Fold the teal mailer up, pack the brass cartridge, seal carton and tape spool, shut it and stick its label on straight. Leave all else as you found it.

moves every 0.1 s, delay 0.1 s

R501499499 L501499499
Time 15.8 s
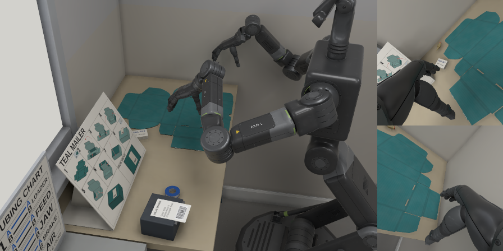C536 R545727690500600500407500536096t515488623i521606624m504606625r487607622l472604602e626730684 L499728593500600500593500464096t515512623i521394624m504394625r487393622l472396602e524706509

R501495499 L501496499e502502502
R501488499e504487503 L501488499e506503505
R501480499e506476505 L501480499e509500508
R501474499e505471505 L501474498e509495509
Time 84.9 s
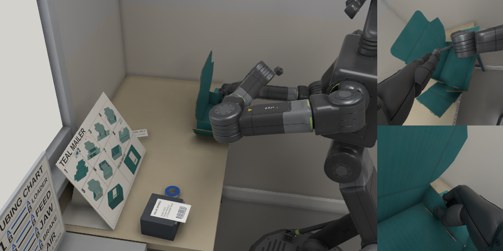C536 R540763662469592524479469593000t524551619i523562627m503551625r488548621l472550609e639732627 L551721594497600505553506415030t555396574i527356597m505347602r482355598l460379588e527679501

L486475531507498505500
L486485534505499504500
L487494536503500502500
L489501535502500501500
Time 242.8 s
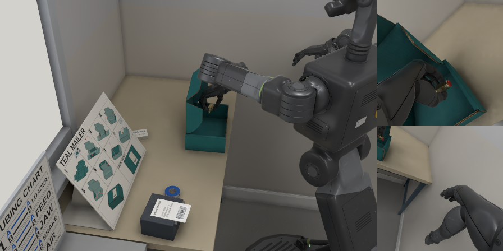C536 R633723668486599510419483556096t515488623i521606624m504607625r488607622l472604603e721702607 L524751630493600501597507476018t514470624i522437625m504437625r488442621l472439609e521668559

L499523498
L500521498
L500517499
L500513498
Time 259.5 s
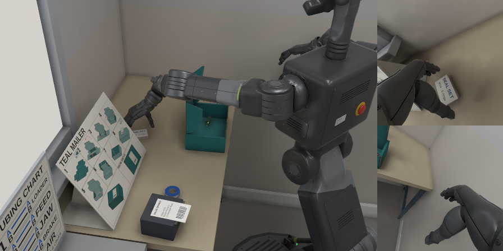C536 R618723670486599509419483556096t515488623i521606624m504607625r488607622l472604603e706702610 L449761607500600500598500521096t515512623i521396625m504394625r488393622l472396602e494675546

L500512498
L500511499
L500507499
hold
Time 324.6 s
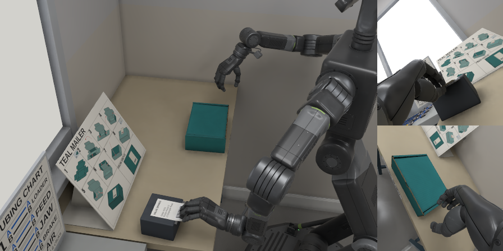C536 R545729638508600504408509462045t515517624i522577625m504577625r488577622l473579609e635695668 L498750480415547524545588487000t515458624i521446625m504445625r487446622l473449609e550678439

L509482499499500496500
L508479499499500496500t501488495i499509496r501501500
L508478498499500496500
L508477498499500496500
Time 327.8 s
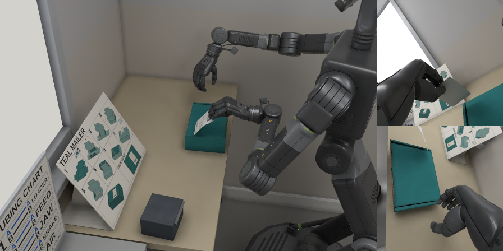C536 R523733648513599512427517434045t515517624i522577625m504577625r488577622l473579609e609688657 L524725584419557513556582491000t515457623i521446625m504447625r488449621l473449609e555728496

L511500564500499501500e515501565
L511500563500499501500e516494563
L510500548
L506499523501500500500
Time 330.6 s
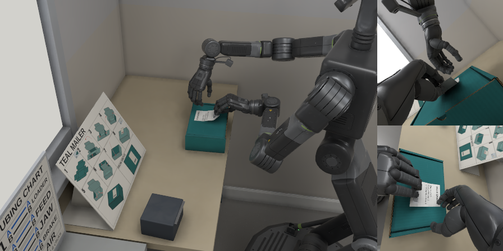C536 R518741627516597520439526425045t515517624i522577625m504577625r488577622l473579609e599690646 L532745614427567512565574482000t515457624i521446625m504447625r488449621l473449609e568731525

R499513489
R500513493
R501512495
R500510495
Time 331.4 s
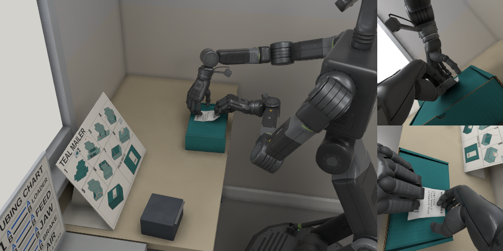C536 R517747622515597520440525424042t515517624i521572624m504575624r488577622l473579609e597692642 L532745614427567512565574482000t515458624i521446625m504447625r488449621l473449609e568731525

Lt500492497i499507497m500505498
Ri500508501 Lt500497499i500502499m500502499
Ri500509502m500504502 Lt500501500i500499500m500499500r500499500l500499500
Ri500510502 Lt500501500i500499500r500498500l500498500
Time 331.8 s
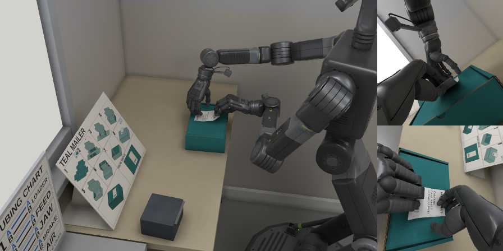C536 R517747622515597520440525424042t515517624i521573624m504575625r488577622l473579609e597692642 L532745614427567512565574482000t515458624i521446625m504447625r488449621l473449609e568731525

Ri500510502 Lt500502500i500498500m500498500r500497500l500497500
Ri500511501 Lt500503500i500497500m500497500r500497500l500497500
Ri500511501m499504501 Lt500507500i500494500m500494500r500493500l500494500
Ri500511500 Lt500514500i500490500m500489500r500488500l500485500
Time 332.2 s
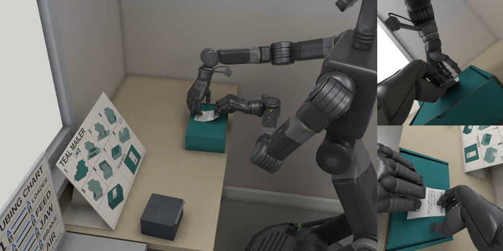C536 R517747623515597520440525424043t515517624i521574626m504576625r488577622l473579609e597692642 L532745614427567512564574482002t515461624i521443625m504444625r488446621l473446609e568731525

Ri500512500 Lt500519499i500488500m500487500l499486500
Rm500504501 Lt500517499r499490501l500492500
Ri500512500 Lt499513499l500494500
Ri500512501 Lr500496500
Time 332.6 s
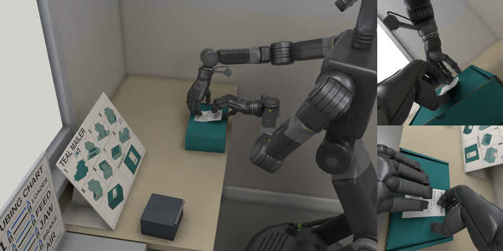C536 R517747622516597520441525424044t515517624i521575625m504576625r488577622l473579609e597692643 L532745614426567512564574482034t516479623i521431625m504431625r488432621l472431609e568731525

Ri500512501 L503498499500499500500t499499501r500498500
R501505499 L508499498501498500500t500497501
L514499497503497499500t500495501
L518499497504496499500t500495500
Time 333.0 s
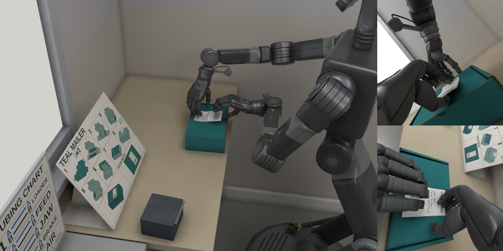C536 R517747623515597520440525424045t515517624i521576625m504577625r488577622l473579609e598692643 L535744613426567511565574484035t515480624i521430625m504430625r488430622l473428609e569732526

L520499497503496500500t500497500e506501507
L522503495502497500500e501498507
L523505494e499498506
Ri501512500 L524508493501499500500e502499504
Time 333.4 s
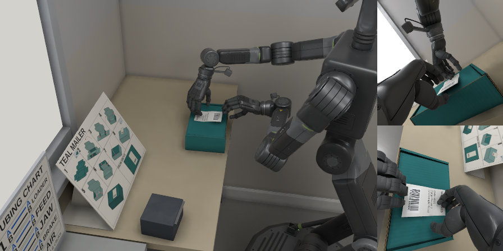C536 R517747623515597520440525424046t515517624i521577625m504578625r488577622l473579609e597692643 L544745612426567510566575490032t515477624i521430625m504430625r487430622l473428609e572732528

L523512494e508502502
L516519497e511503502
Ri500511501 L507524501500500499500
L501524503
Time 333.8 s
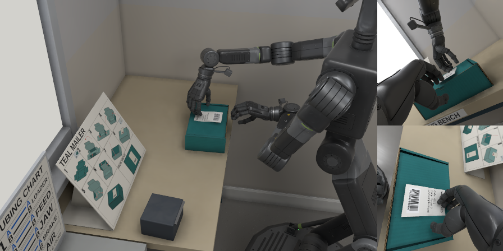C536 R517747623515597520440525424046t515517624i521578625m504577625r488577622l473579609e597692643 L552752610426566510566575491032t515477624i521430625m504430625r487430622l473428609e575733529

R502506499 L498521503
R511506498500504500500 L495516503
R520507496499508500500m500502501 L493510503
R527507496499508500500i501509500 L495504501
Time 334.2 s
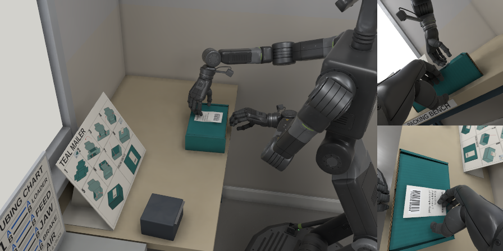C536 R519747622515597518437524426048t515517624i520580626m504579626r488577622l473579609e599693644 L551760612426567510566574491032t515477624i521430625m504430625r487430622l473428609e578733531

R529507495500507499500i502505500m500498500 L498501500
R528507496501506499500i502501500m500497499
R527508496501505498500i503497501
R527508496501504497500i503494501
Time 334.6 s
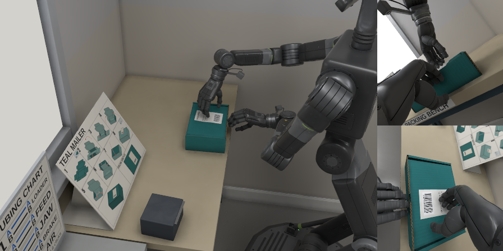C536 R529747620514598515429520433051t515517624i520587625m504578626r488577622l473579609e610698652 L550761612426567510566574491032t515477624i521430625m504430625r487430622l473428609e578733531

R526507497501504497500i503492501
R523504499501503498500i502492500
R518498501501503498500i501493500
R511488505500504500500i500494500 Lm500499501
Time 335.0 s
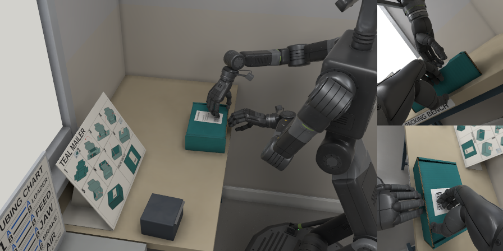C536 R538747619515598513425520437047t515516624i522580626m504577625r488577622l473579609e619701656 L550761612426567510566574491032t515477624i521430625m504430625r487430622l473428609e578733531

R505478510498505502500i500497500 L501497497
R506476520497507504500i499500499e517490516 L504491488500500499500
R510479530497509504500 L508486478500500497500e497506479
R514481538497511504500 L510482472499500496500e504510470
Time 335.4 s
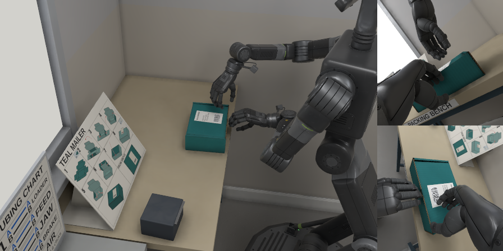C536 R541740626512599509419515443045t515517624i522576625m504577625r488577622l473579609e624699661 L551759609427568510567573491032t515477624i521430625m504430626r487430622l473428609e577734529

R516482542497512505500 L508479468499501496500m500500499e512512464
R517482544497512505500 L503477464499503494500e513512457
R517482544498512505500 L498474461499504493500e503507456
R517482544498512506500 L494472457499505492500
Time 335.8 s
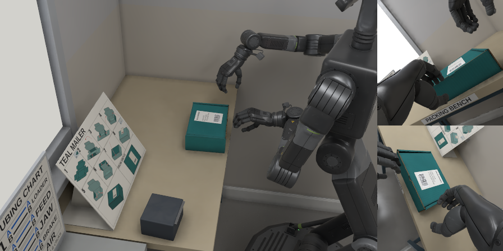C536 R548732645506600503410507458045t515517624i521576625m504577625r488577622l473579609e639695669 L554750596434574511573567487032t515477624i521430625m504430625r487430622l473428609e581738514

R515483540498511505500 L492471457498506491500e494499456
R509490526499507503500 L492471456498506490500e499498457
R503496509500503501500 L493473459498505491500
L496483474498503495500
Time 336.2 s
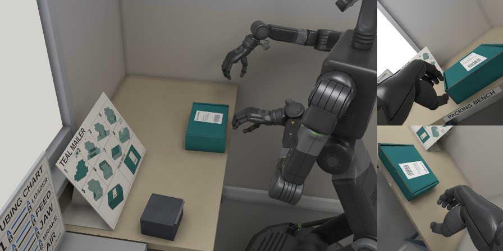C536 R553727659500600500405500470045t515517624i521576625m504577625r488577622l473579609e651691673 L552738577446583514580556479032t515477624i521430625m504430625r487430622l473428609e579738494

L498493490
L499499499500500500500
hold
hold
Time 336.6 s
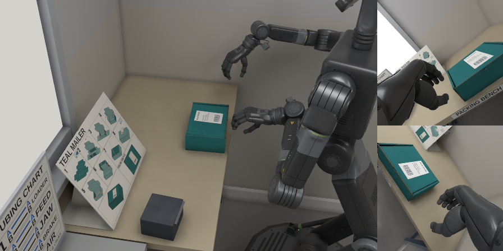C536 R553727659500600500405500470045t515517624i521576625m504577625r488577622l473579609e651691673 L551736573449585515582553476032t515477624i521430625m504430625r487429622l473428609e577737489

L500499499
hold
R499499498
R498499497 L499500498
hold
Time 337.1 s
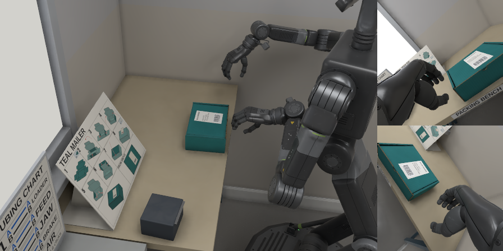C536 R553727658500600500405500470045t515517624i521576625m504577625r488577622l473579609e651691673 L551736573449585515581553477032t515477624i521430625m504430625r487429622l473428609e577737489

hold
R500499499
hold
hold
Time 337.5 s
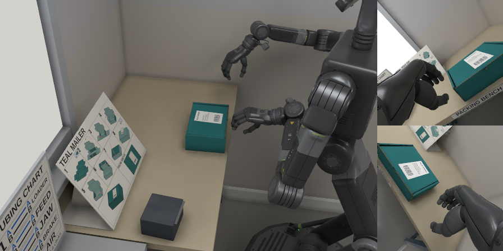C536 R553727658500600500405500470045t515517624i521576625m504577625r488577622l473579609e651691673 L551736573449585515581553477032t515477624i521430625m504430625r487429622l473428609e577737488

hold
hold
hold
hold
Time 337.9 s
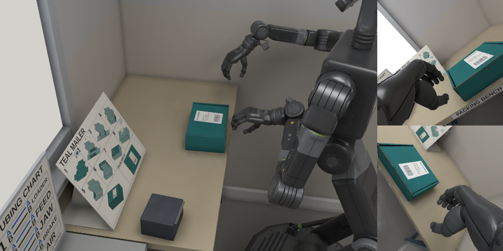C536 R553727658500600500405500470045t515517624i521576625m504577625r488577622l473579609e651691673 L551736573449585515581553477032t515477624i521430625m504430625r487429622l473428609e577737488

done
